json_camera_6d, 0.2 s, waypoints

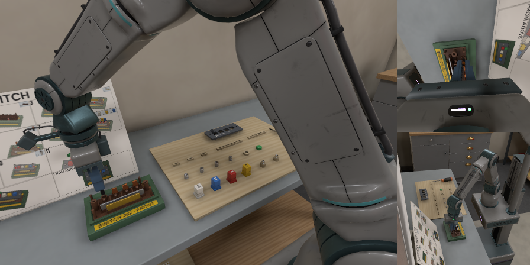R -235 120 496, 4 86 50, -48 -42 77, 7. Camera 1270, -4 -87 -49
{"arm": {"position": [-0.235, 0.120, 0.496], "rotation": [-0.874, 0.274, -0.402, -0.485, -0.422, 0.766], "gripper": 0.007}}

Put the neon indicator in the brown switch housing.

{"arm": {"position": [-0.234, 0.126, 0.499], "rotation": [-0.874, 0.274, -0.402, -0.485, -0.422, 0.766], "gripper": 0.001}}
